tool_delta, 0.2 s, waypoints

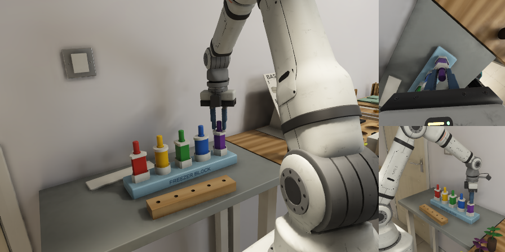R 85 272 827, 1 100 0, 95 -1 -32, 24. Base. Camera 409, -2 31 95, 100 6 0

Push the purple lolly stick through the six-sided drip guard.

R500500500500500500503
